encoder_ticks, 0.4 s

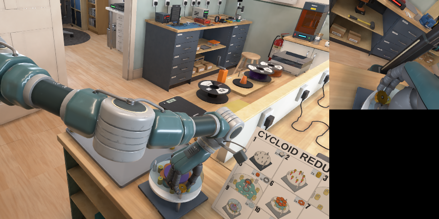R joints 80 73 -96 68 -76 110 19, 381 -512 119, 0 -1 -100, -91 41 0, 17, tips 15 31 124, 24 63 125, 6 63 125, -10 42 57, -22 41 52. Torso joints 773. Base. Camera -47 -775 659, 65 56 -51, 70 -70 12
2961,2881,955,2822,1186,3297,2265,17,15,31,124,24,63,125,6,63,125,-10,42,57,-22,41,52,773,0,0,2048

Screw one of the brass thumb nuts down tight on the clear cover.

2922,2983,976,2805,1444,3099,2699,3,19,50,117,22,56,123,6,53,121,-11,43,56,-22,42,51,774,0,0,2048
